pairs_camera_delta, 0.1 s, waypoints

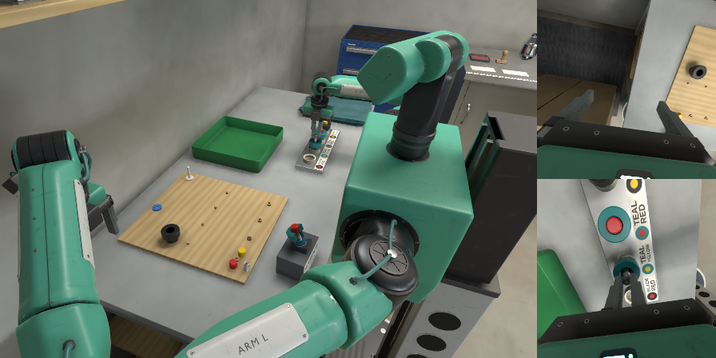R 194 -185 1357, -1 80 60, 91 25 -32, 13. L -334 132 626, -3 80 60, 35 -55 75, 110. Camera 767, 2 -80 -60

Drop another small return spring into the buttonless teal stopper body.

R: position x=+0 y=+16 z=+12 rotation rx=+0.5 ry=-0.1 rz=+0.3 grip=-6 | L: position x=+0 y=+1 z=+0 rotation rx=-0.2 ry=+0.3 rz=-0.5
